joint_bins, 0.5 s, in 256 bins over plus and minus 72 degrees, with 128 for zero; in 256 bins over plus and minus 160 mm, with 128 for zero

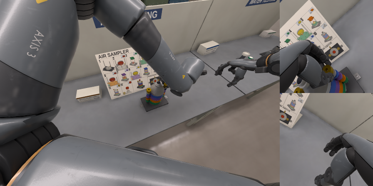R joints 82 108 -85 124 94 -42 14, 541 -343 238, 1 0 -100, 93 37 1, 65, tips 17 6 123, 27 88 125, 6 88 125, -13 41 67. L joints 128 23 -115 111 88 -68 139, 506 -67 171, 1 1 -100, -86 -51 -1, 17, tips 17 -30 123, 25 -63 125, 6 -63 124, -13 -40 62. Torso joints 719. Base. Camera 121 14 584, 57 12 -81, 20 -98 0

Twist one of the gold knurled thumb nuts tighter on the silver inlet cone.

128 128 128 128 128 128 128 174 128 128 128 128 128 128 128 128 128 128 128 128 128 143 118 143 93 154 104 4 129 124 125 128 130 127 128 130 127 128 127 125 129 128 128 128
